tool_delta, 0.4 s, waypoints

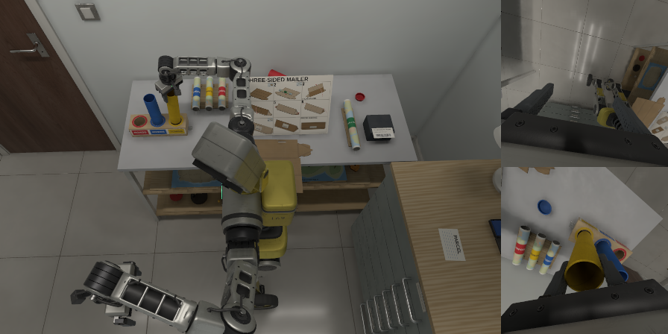R -357 1232 1060, -11 99 11, -70 0 -71, 53. L -300 955 160, 0 100 0, -3 0 100, 110. Base. Camera 1508, 0 87 49, 100 0 0

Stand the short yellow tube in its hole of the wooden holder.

R506500506500500500497 L500500500 B500500500
